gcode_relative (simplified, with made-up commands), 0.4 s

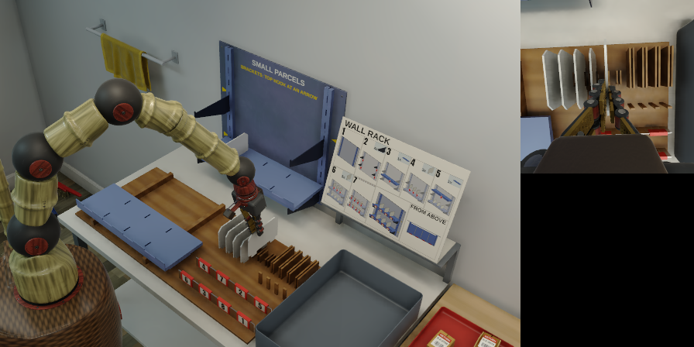R 661 15 156, 24 11 -97, 41 -91 0, 3. Camera 93 -1260 1425, 33 73 -60, 91 -41 1

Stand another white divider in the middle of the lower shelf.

G91 G1 X-4.6 Y30.6 Z65.3 A0.0 B0.0 C0.0 S0.0
